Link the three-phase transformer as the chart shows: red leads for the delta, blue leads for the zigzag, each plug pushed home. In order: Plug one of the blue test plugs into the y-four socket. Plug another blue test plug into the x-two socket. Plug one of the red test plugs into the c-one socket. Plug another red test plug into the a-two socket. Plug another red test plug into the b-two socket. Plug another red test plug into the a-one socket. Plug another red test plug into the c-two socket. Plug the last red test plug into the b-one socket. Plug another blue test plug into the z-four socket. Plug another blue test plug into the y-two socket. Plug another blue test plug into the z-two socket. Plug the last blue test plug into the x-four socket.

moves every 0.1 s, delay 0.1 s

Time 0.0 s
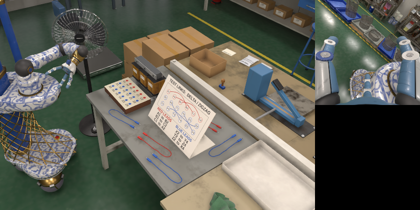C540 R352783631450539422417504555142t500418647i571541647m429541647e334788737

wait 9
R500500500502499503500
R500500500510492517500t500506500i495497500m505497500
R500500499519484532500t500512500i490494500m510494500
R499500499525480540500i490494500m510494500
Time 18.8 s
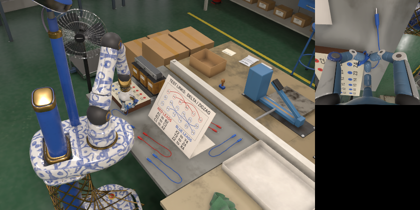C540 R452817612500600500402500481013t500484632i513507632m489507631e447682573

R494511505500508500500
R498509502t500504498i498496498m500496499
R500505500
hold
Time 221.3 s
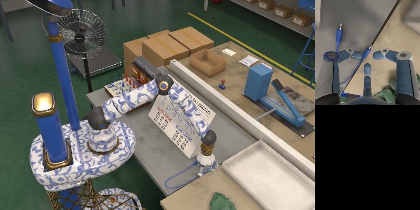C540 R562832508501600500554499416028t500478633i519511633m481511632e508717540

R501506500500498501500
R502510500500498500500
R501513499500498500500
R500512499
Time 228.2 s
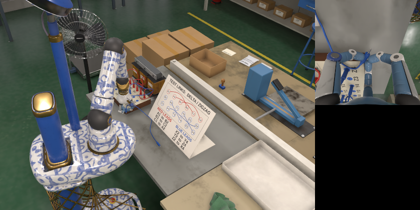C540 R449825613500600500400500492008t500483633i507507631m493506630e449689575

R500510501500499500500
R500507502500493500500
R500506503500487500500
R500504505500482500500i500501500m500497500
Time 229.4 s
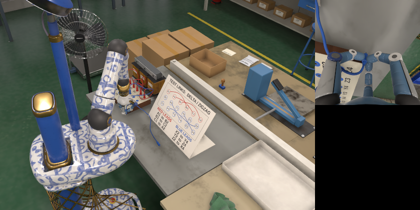C540 R450827615500600500408500462005t500484633i506503630m494508631e453692577

R499463498t500506497m501495498
R501458500500500500500t500505498i500500501m500495499
R503458503500501500500i499500500m502495498
R508463512501505500500t500506497i497499499m504494497
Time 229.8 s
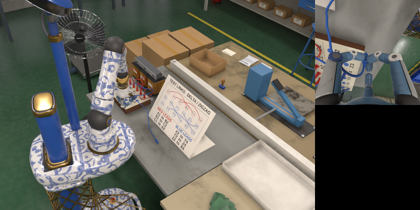C540 R450811614500600501407501462005t500485633i506503630m493508632e451684567

R514470522502508499500t500507496i496499498m504493496
R522480534503512499500
R526490542505515498500t500506497i498499499m504493497
R527502542506516498500t500505497m503494497
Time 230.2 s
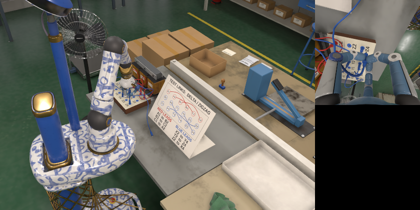C540 R456801625502600504403503475005t500486633i505503630m493509632e451681563

R524511537505514498500t500506497m504493497
R518520527504510499500t500506496i497499498m504493496
R511525518503506499500t500507496
R505526508e500515516
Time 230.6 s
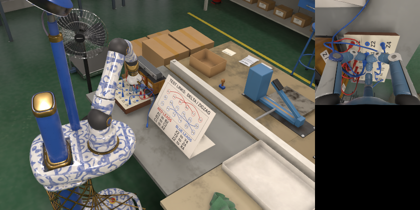C540 R465806639505600509400505492004t500486634i505502630m493508632e455688572

R501523502e498511513
R500517500501500500500m505493496
R500511500t500506496m504493496
R500506499t500505497i498500499m503494497
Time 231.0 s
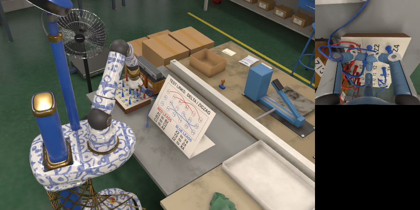C540 R466815640505599510400505494004t500486634i505502630m493509632e455693578

hold
hold
Ri499500499
hold
hold
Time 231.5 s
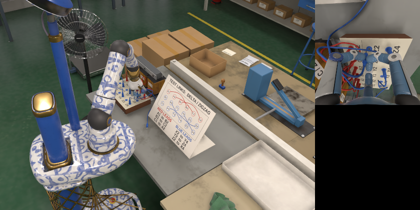C540 R466816640505599510400506494004t500486634i505503631m493509632e455694578

R500501497500500502500
R500503495499500504500
R500504495499500504500
R500505497499500503500
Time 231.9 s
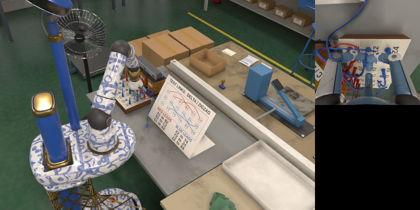C540 R466816639502600510400503494005t500486634i506503630m493509632e457694578

R500505498497500501500
R500505499494500500500
R499504499493500500500t500506497i498499499m503493497
R500503499495500500500t500506496i497499498m504493496
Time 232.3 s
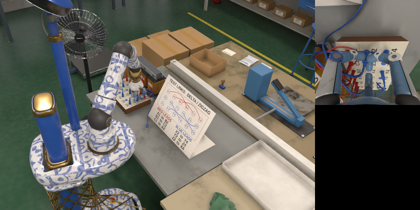C540 R466818638500600505400500494005t500486634i506503630m493509632e459696579

Rt500507496i496499498
R500501499499500499500m505492496
hold
hold
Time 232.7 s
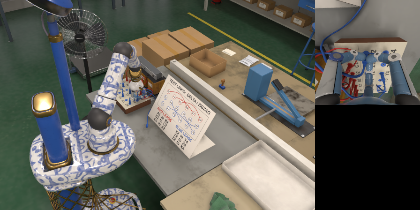C540 R466818638500600501400500494004t500486633i505502630m494509632e459698580

hold
R500502500i497499499m503493497
R500504501t500506497i498499499
R500506501m502494497
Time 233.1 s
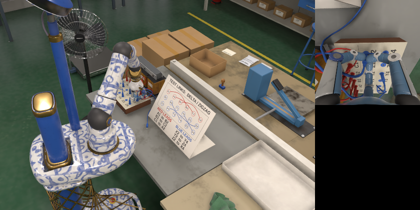C540 R466818638500600500400500494003t500486633i505502630m495508632e458698581

R500507501i498500499
R500507501t500505497i499500500m501494498
R499507501
R499506500
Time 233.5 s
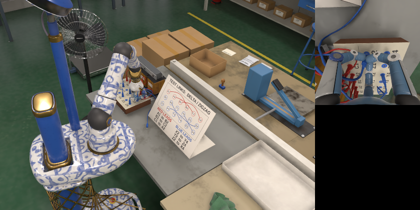C540 R466820638501600500400501494002t500486633i505501630m496508631e459699581

Rt500505497i498501499
hold
hold
R500501500i498502500m502496499
R500499501t500502498i502503501m498498500
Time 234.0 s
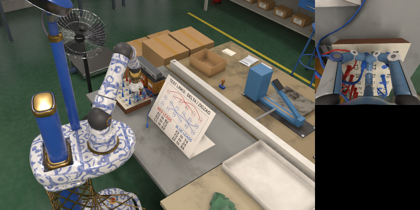C540 R466821638501600500400501494002t500487633i505501630m495508631e459699582

R500498501t500498499i506506502m494501501
R501497502t500496499i509508502m491502501
R501497502499500501500t500496500i508507503m491502502
R501497502i507506502m493500501
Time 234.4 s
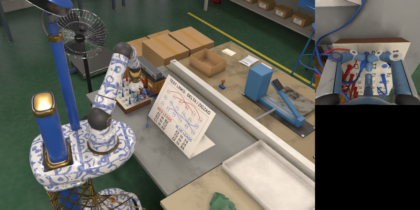C540 R466820639501600500400501494009t500485632i510505631m491509631e459699582

R501497501i505504501m497499500
Rm499499500
hold
R500500500t500501500
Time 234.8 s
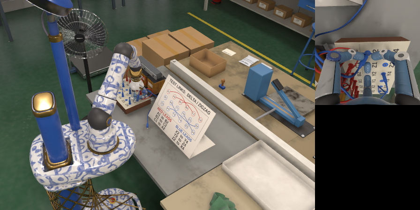C540 R467819639500600500400500494020t500482633i517509633m485509632e459699582

hold
Ri500501501
Ri499501501
hold
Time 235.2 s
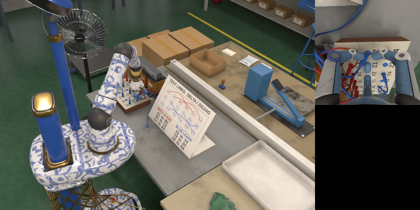C540 R467819639500600500400500494020t500483633i517510633m485509632e459699582

Rt500497500i501501500m498501500
R500500500499500501500t500496500i503502499m497502500
R501500501497500503500
R503500503494500506500
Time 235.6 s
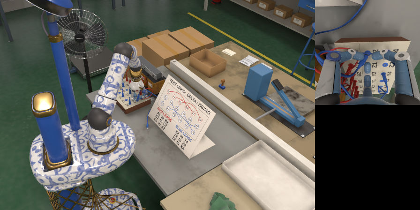C540 R467819639499600499400499494022t500481633i517510633m484509632e460700582

R504500503493500508500
R503501502494500506500
R501501502496500504500
R501501501i499499500
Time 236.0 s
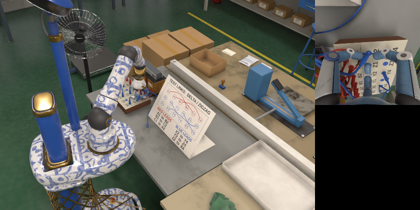C540 R468819640490599491401490494026t500479633i519511632m482511633e465705584

hold
hold
Rt500503500i499499500m502499500
Rt500505500i496498500m504497500
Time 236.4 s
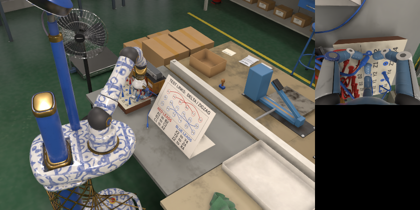C540 R468820640489599489401488494026t500479633i518511632m482511633e465707584

hold
Rt500504500i496498500m504497500
Rt500504500i496497500m504498500
Rt500504500i496497500m504498500
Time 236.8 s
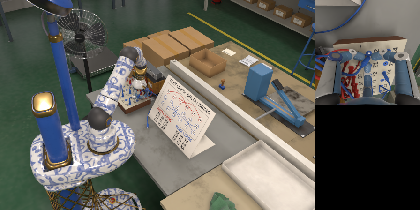C540 R468820640489599489401488494017t500484633i515509632m486508633e465706584

Rt500499500i496497500m500500499
Ri496498500m499500499
Rt500502499i498499499m503497498
Rt500506497i496498497m507496497
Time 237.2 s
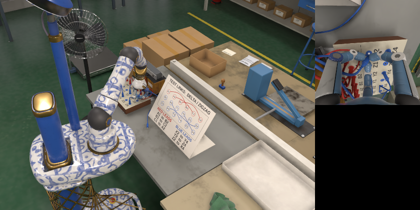C540 R468820640489599489401488494012t500485633i511506633m487508633e465706584

hold
Ri497498497
Ri498499498
hold
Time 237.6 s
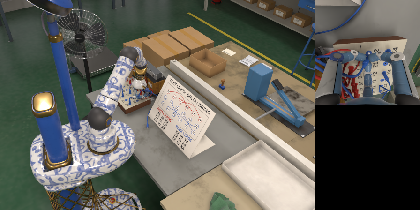C540 R468820640489599489401488494008t500487632i510505631m489507632e465706584

Rm504496497
hold
hold
R498499501505501499500
R496498502510501498500
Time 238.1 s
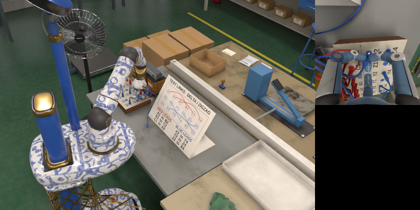C540 R468820640489599489401488494008t500487632i510506631m489508632e465706584

R495497503514500496500
R495497503516500496500
R495499502513500497500
R497502501507501498500i497499498m505496497
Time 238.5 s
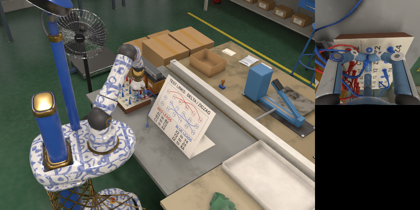C540 R466819642494599509400494493008t500488632i510505631m489508632e463698579

R499504500499501497500m504496497
R500505499492500496500m505496497
R500505499490500496500t500504498i496498498m505496496
R500505499492500497500t500505498m506495496
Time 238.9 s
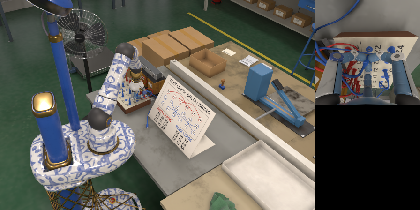C540 R466820642497600508400498494008t500488632i510505631m489507632e461699580

R500504498495500498500
hold
hold
Rt500506497i494497496m509494495
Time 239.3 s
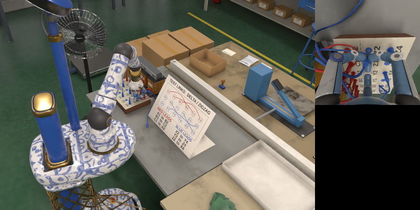C540 R466820642500600501400500494008t500488632i510505631m489508632e459701583

R501504497t500511493i487493490m516490488
R501504496498500500500t500516488i481490483m522486481
R502506496i480490482m522486480
R501508498
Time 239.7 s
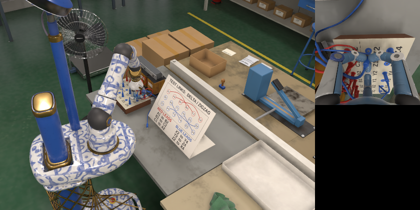C540 R466820641500600500400500494007t500490631i510505631m489507632e459701583

R501510498
R501513498
R501515498499500499500
R501516498
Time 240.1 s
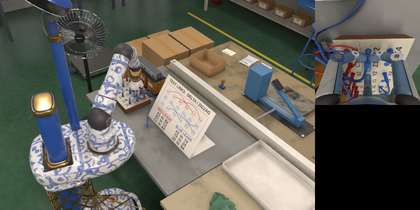C540 R466821641500600500400500494007t500490630i510505630m488507631e459701583

hold
Ri482489486
hold
Ri484490490
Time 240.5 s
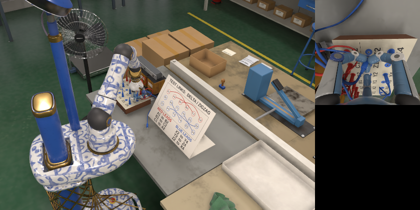C540 R466822642500600501400500494007t500489630i508505626m486506631e459702584

hold
R500508496t500511493i489493495m521491486
R500504496t500502498i500499503m510498495
R500503497t500493501i510505508m499504500
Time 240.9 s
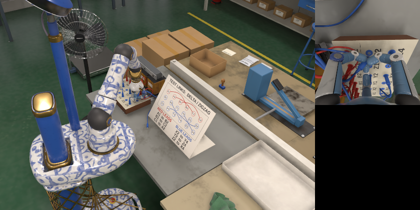C540 R466822641500600500400500494006t500489631i505504624m485504631e459702584

R500503498t500491502i512506508m497505501
R501500497t500491502i513508508m496506502
R501493496t500495501i510506504m497505501
R501490495t500499500i508504502m499502500
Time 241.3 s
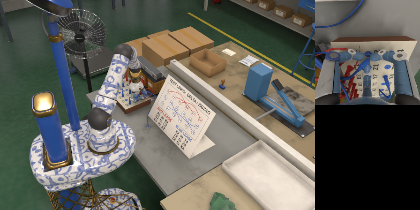C540 R466823641500600499400500494021t500481633i515509632m483508632e459702584

R501490495i505503501
R501493496499500501500t500501500i499500500
Rt500501500i496498499
hold
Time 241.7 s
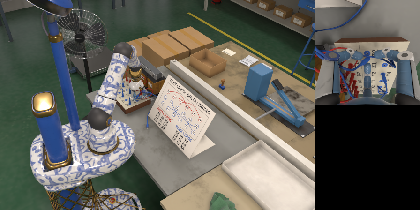C540 R466819639500600499400500494028t500479633i522513634m482510632e459699581

Ri497498499
hold
hold
R500501501500500502500t500499500i500500499m499500500
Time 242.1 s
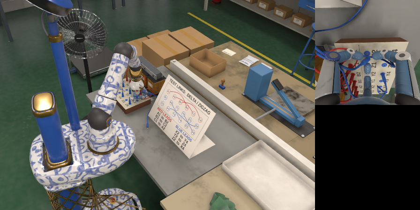C540 R466819639500600499400500494024t500480633i518510633m482510632e459699581

R500501502500500505500
R500501502500500509500
R500501503500500512500
R500501503500500513500
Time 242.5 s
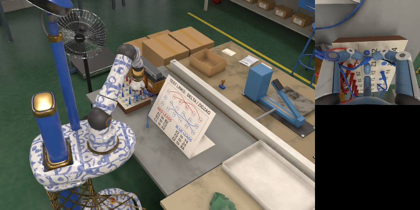C540 R466819639491600499401491494025t500479633i518510632m482510632e463701581

R500501504500500513500
R500501503500500510500
R500501502500500508500
hold
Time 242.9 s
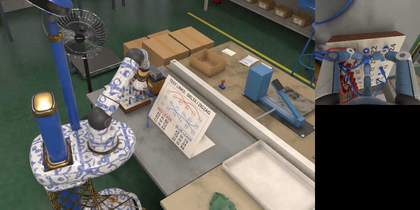C540 R466819641475597499403475494026t500479633i518510632m481510632e472706579

hold
hold
hold
hold
R500500501
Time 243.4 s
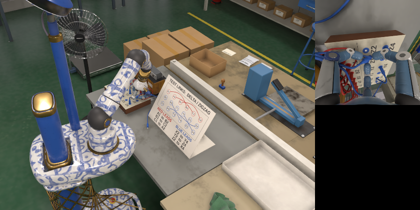C540 R465819641473596499404473494026t500479633i518510632m481510632e474707579

R499501501
R498502502
R498503502
R498503502
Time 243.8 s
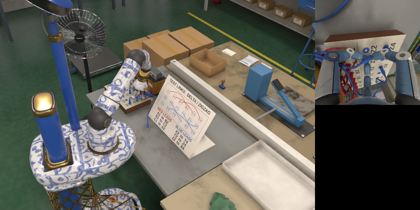C540 R465820642473596499404473494026t500479633i518510632m481510632e474707580

R499502502
hold
hold
Rt500503500i498499500m502499500
